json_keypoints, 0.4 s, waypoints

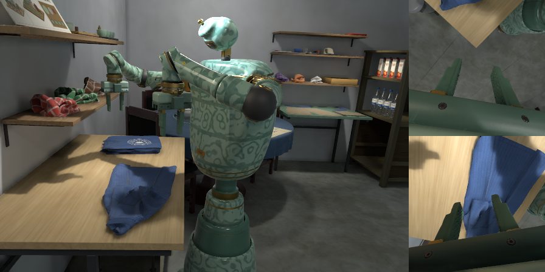R 385 -355 1133, 0 1 -100, -100 1 0, 46. L 396 190 1156, 1 0 -100, -100 1 -1, 47. Base. Camera 851 1013 1397, -56 -79 -26, -82 57 5
{"right": {"points": [384.3, -356.1, 1253.5, 417.4, -355.4, 1133.6, 351.8, -354.5, 1133.4]}, "left": {"points": [395.2, 190.6, 1276.0, 362.5, 190.7, 1155.8, 429.2, 189.9, 1156.2]}, "base": [0.0, 0.0, 0.000]}

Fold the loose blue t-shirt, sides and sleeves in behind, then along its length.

{"right": {"points": [385.2, -354.6, 1253.5, 418.3, -354.1, 1133.6, 352.8, -353.2, 1133.5]}, "left": {"points": [396.5, 192.2, 1275.4, 363.6, 192.1, 1155.3, 430.2, 191.2, 1155.5]}, "base": [-5.1, -22.6, 0.063]}
